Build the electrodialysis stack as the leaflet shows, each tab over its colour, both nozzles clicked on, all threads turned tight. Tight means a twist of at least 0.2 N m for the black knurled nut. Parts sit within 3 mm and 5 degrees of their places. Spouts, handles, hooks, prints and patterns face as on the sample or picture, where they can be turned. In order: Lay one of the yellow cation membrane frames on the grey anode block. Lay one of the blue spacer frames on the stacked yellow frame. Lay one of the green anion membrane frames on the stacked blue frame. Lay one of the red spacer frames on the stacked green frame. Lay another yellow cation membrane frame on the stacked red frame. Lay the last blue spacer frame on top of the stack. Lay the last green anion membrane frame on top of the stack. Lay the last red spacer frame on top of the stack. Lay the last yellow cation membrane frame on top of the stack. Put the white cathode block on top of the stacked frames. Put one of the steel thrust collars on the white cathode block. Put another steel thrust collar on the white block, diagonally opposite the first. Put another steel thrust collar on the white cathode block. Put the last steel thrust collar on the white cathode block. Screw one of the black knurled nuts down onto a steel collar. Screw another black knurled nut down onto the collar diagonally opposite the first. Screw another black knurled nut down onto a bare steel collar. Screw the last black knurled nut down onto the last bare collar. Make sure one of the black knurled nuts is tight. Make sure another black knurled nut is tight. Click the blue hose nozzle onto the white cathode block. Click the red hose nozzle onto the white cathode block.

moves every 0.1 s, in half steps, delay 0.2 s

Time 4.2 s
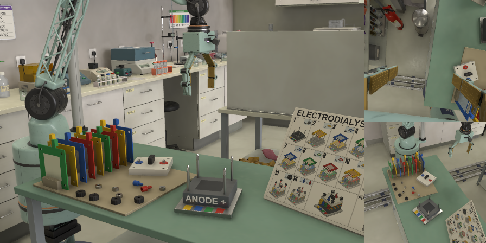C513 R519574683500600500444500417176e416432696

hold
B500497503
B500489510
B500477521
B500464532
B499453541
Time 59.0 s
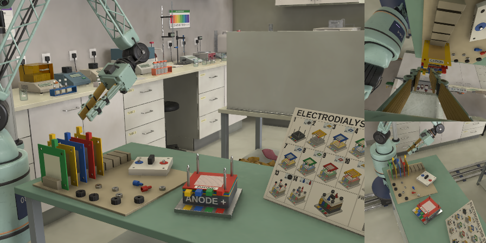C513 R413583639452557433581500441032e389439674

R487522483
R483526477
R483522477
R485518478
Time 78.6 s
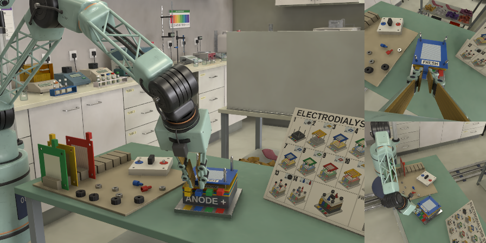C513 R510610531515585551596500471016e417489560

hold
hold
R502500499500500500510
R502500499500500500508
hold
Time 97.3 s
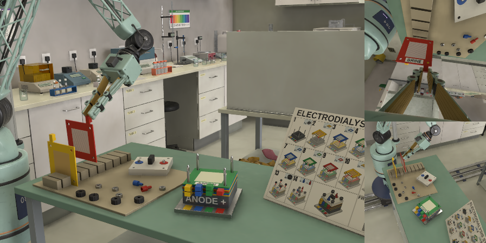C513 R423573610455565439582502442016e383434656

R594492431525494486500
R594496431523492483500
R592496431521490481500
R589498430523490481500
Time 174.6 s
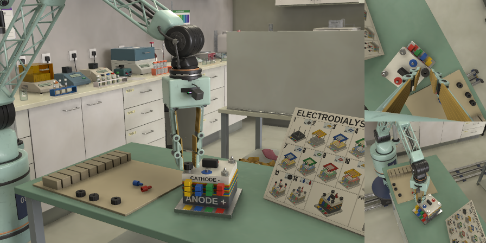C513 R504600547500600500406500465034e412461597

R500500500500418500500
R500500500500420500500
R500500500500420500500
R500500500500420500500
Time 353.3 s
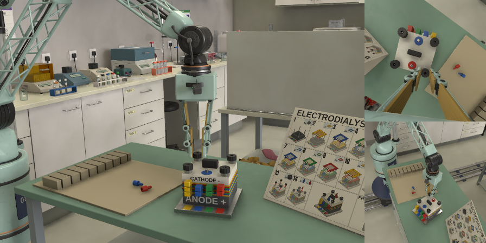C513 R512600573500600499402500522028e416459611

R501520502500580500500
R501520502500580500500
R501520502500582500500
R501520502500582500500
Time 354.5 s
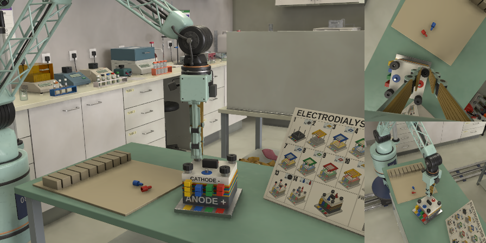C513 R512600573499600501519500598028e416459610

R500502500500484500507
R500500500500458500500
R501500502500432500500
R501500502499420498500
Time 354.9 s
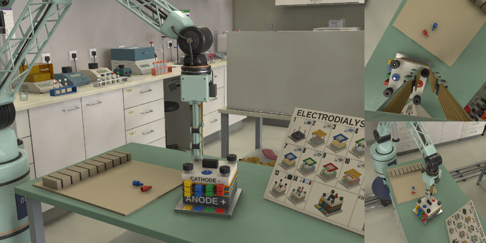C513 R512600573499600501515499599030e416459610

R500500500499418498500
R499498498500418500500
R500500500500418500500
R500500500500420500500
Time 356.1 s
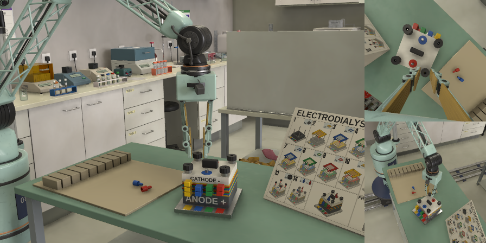C513 R512600573500600500400500495035e415459611

R500500500500418500500
R500500500500418500500
R500500500500420500500
R500500500500420500500
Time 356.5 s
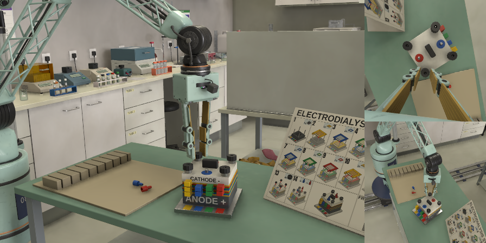C513 R512600573500600500420500440035e415459611

R500500500500420500500
R500500500500420500500
R500500500500420500500
R500500500500418500500
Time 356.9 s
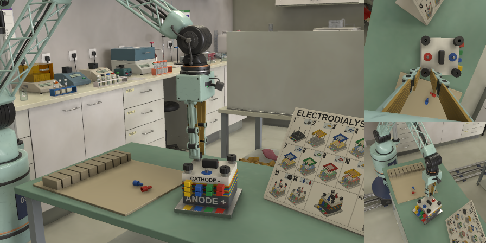C513 R512600573500600500466500406035e415459611

R500500500500418500500
R500500500500420500500
R500500500500420500500
R500500500500418500500
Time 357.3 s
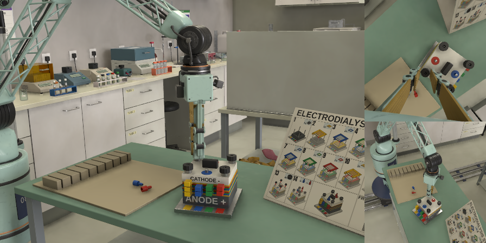C513 R512600573500600500517500401035e415459611

R500500500500418500500
R500500500500420500500
R500500500499420498500
R500500500499420498500
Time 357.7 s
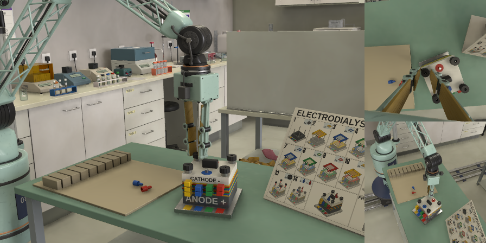C513 R512600573500600500574500432035e416459611

R500500500500420500500
R500502500500418500500
R500502500500418500500
R500500500500420500500
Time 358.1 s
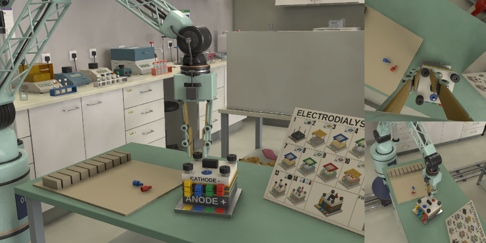C513 R512600573500600500599500483035e415459611

R500500500500420500500
R500500500500420500500
R500498500500420500500
R500500500500418500500
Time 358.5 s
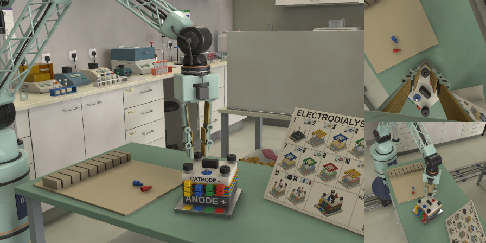C513 R512601573500600500591500541035e416459611

R500500500500424500500
R500500500500452500500
R500500500500482500500
hold
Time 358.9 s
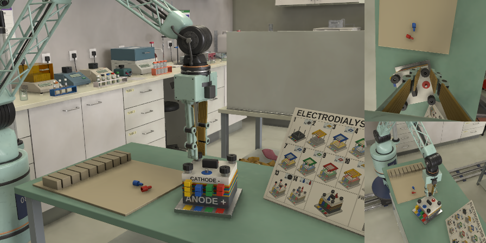C513 R512600573500600500556500583035e416459611

hold
R500500500500500500486
hold
hold
hold
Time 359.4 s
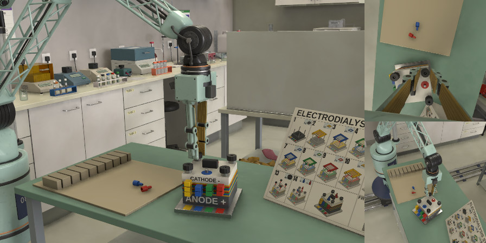C513 R512600573500600500553500585030e416459611

hold
R500500500500500500492
R500502500500502500500
R500508500500506500504
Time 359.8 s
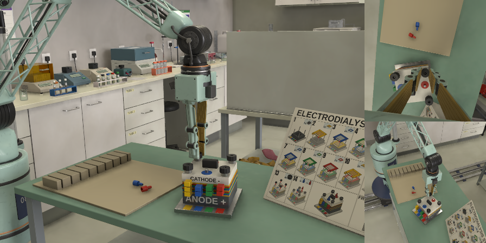C513 R512600573500600500553500585026e416459611

R500514500500510500500
R500518500500520500500
R500520500500532500500
R500520500501552502500
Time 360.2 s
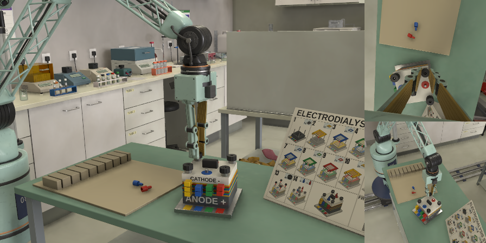C513 R512600573500600500557500582026e416459611

R500520500501570502500
R500520500500580500500
R500520500500582500500
R500520500500582500500
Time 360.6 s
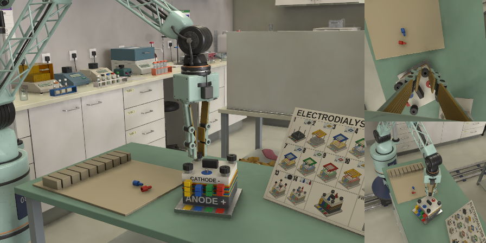C513 R512600573500600500584500554026e416459611

R500520500503582501500
R500520500502582499500
R500520500500584500500
R500520500500584500500
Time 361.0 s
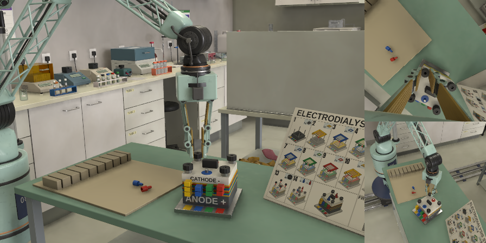C513 R512600573500600500600500500026e416459611

R500520500500580500500
R500520500500562500500
R500520500500542500500
R498520501500532500500
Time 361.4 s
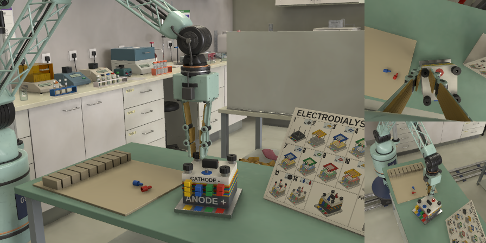C513 R512601573500600500585500447026e416459611

R498520501500530500500
R498520501502530499500
R498520501502532499500
R498520501500550500500
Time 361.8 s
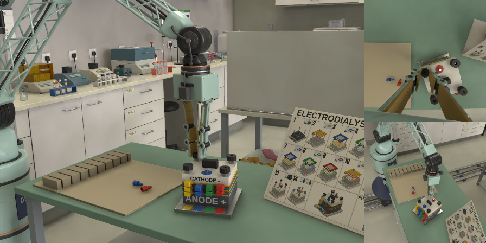C513 R512601573500600500573499432026e416459611

R498520501501570502500
R498520501501582502500
R498520501501580502500
R498520501500562500500
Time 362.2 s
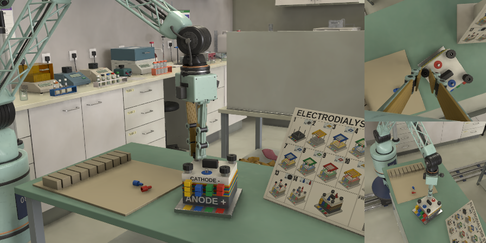C513 R512601573501600500541499409026e415459611

R498520501500544500500
R498518501500534500500
R498518501501530502500
R498518501501530502500
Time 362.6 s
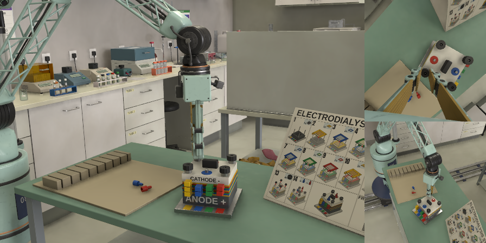C513 R512601573501600499504499400026e415459611

R498518501501534502500
R498518501502552499500
R498520501502568499500
R498518501500560500500
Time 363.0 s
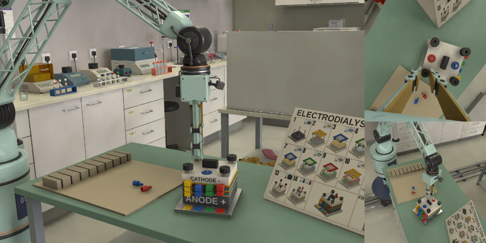C513 R512601573501600499486499401026e416459611

R498518501501544502500
R500500500500500500500
hold
R500500500
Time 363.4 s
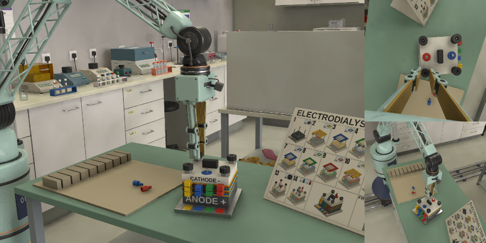C513 R512601573501600499451500413027e415459611

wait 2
R500502500500502500500
R500508500501510502500
R500516500501520502500
R500516500501530502500
R500516500501530502500
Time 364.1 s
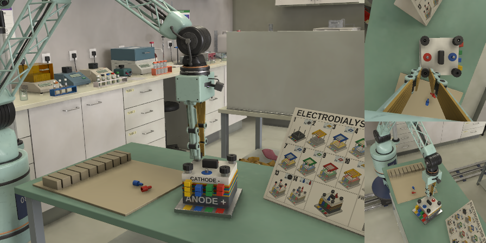C513 R512601573501600499457500410026e415459611

R500516500501522502500
R500516500500514500490
hold
R500516500500506500500
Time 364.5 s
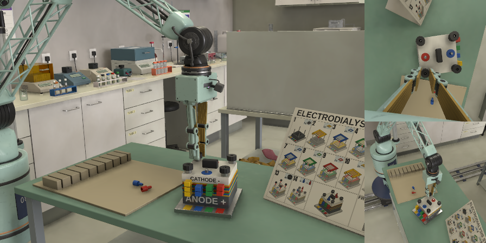C513 R512601573499600500445500416027e416460611

hold
hold
R500516500501514502500
R500516500501524502500
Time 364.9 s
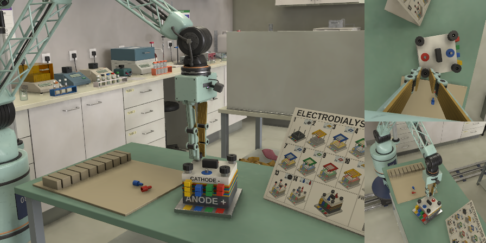C513 R512601573500600499444500417027e416459611

R500516500500530500500
R500514500500528500500
R500514500500520500500
hold
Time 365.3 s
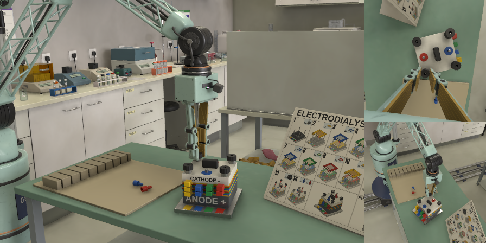C513 R512601573500600500436500424028e416460611

hold
R498508501500508500510
R498502501
R498500501
hold
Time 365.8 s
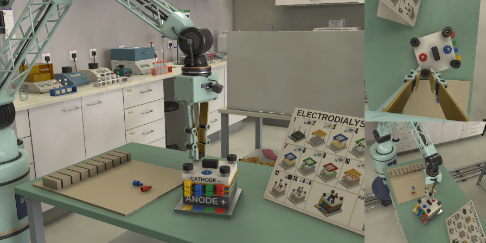C513 R512601573500600500433500426028e416459611

hold
hold
hold
hold
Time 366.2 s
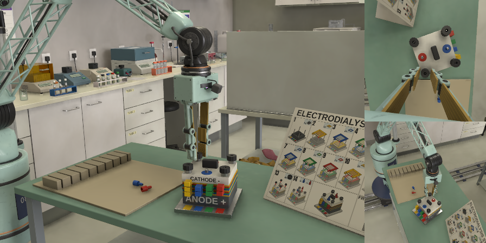C513 R512601573500600500431500428038e416459611

R500476500
R506456500
R533448490
R565464480
R588484471
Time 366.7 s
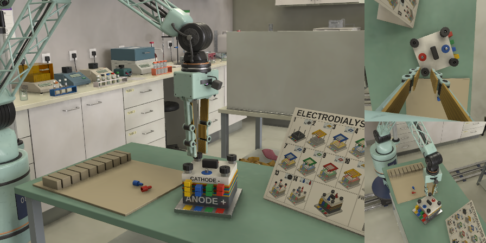C513 R512597573500600500430500428038e415458611

R592496472500500500503
R584506473
R568512476
R546524485
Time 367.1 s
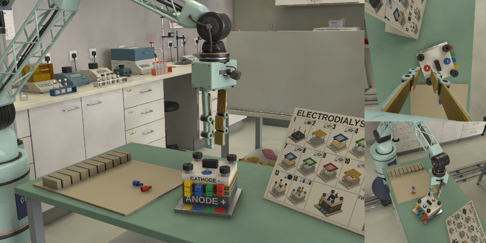C513 R527591568499600500430499428039e424467608

R524538491
R509542496
R501534497
R500520500
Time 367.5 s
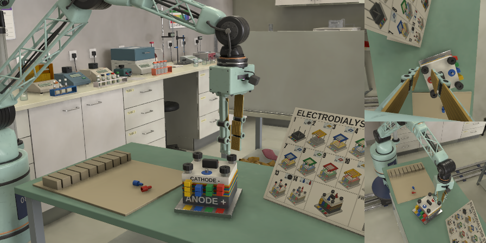C513 R538596565499600500430499428041e433477605

R500508500
hold
hold
R500500500500500500481
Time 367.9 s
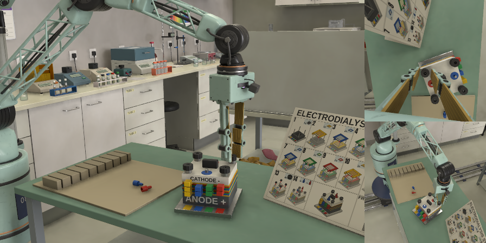C513 R538600565500600500430500428041e434478605

hold
hold
hold
hold
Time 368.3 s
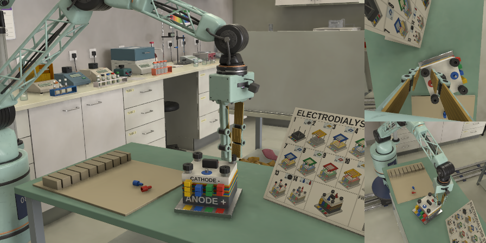C513 R538600565500600500430500428034e433478605

hold
hold
R500500500500500500492
R500502500
R500508500500504500500
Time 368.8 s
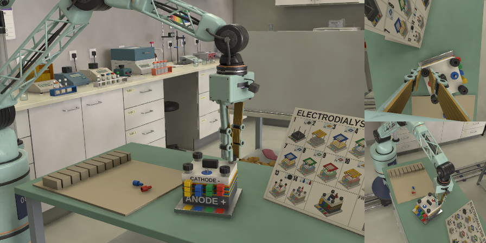C513 R538600565500600500430500428027e434478605

R500516500500510500500
R500518500500520500500
R500520500500526500500
R500520500501520502500
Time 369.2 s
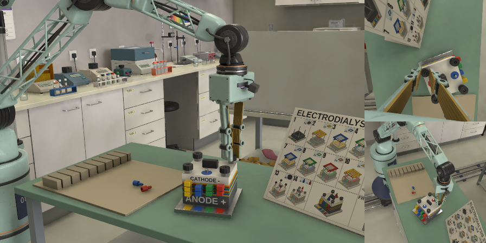C513 R538600565500600500428500430027e434478605

R500520500501508502504
hold
hold
hold
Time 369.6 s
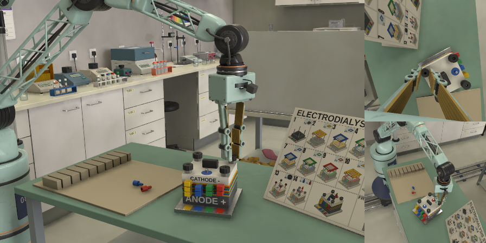C513 R538600565500600500420500439026e434478605

hold
R500520500500512500500
R500520500500522500500
R500520500500526500500
R500518500503528501500
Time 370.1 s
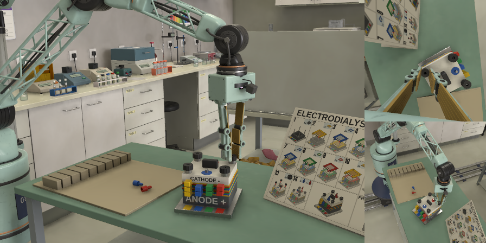C513 R538600565500600500418500442026e434478605

R500518500502522499500
hold
hold
R500510500501506502510
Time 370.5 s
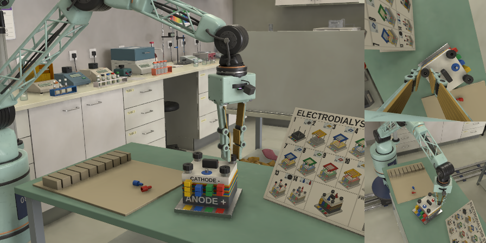C513 R538601565500600501412500452027e434478605

R500502500
R500500500
hold
hold
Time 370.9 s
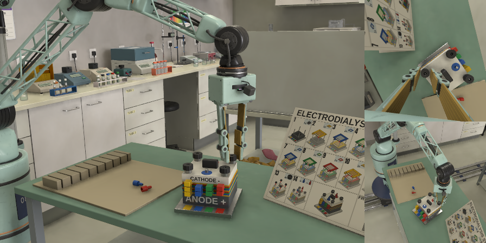C513 R538601565500600500412500453036e434478605

hold
hold
hold
R500476500
R495456498
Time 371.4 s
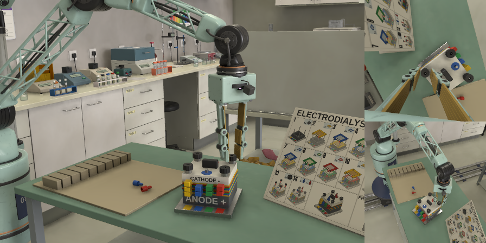C513 R538601565500600500411500455037e434478605

R468450484500504500500
R439466468500508500503
R417482456500510500500
R410492455500510500500
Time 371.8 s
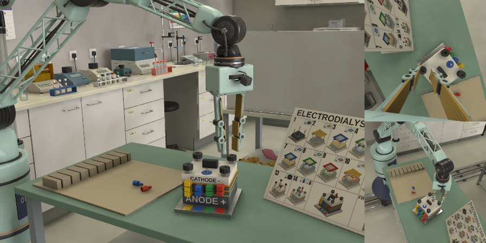C513 R534593563500600500410500456037e431475605

R408500454501510502500
R410500455499510503500
R423502461499508503500
R439506468499508503500
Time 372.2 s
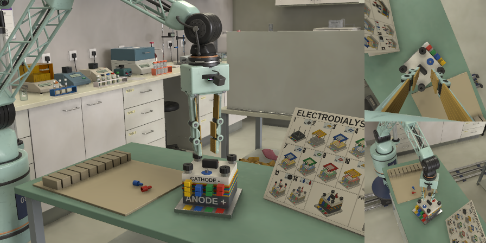C513 R518592554501600500408501462040e418464601

R463520480
R479534489
R494542496
R498534501
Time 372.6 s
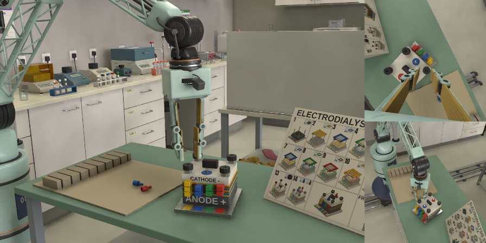C513 R505594547501600500406501467040e410459599

R501520502
hold
hold
R500500500
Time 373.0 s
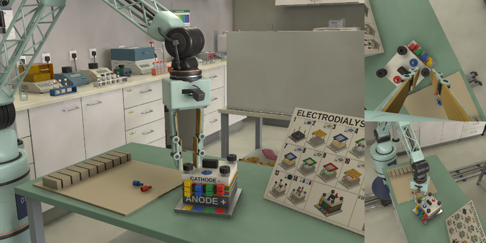C513 R504600547500600500406500467040e412461597

R500502500500500500481
hold
hold
hold
hold
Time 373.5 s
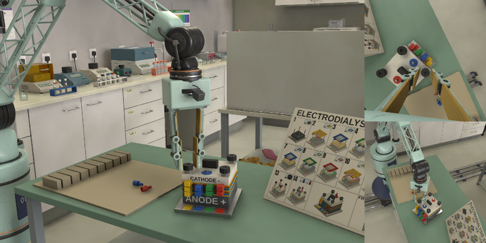C513 R504600547500600500406500467037e412461597

hold
R500500500500500500493
R500506500500506500504
R500514500500512500500
